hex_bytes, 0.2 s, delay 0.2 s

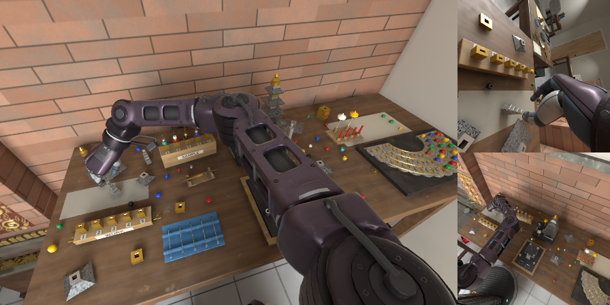R -330 443 351, -35 91 21, -49 1 -87, 13, tips 13 21 104, 13 57 105, 5 36 62, -8 34 55, -18 33 50. Base. Head -37 45. Camera 1335, 0 71 71, 100 0 0

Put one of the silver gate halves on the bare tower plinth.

7FC7FF80A800800800D4D800800800800800800800800800800800800800800800800800800800800
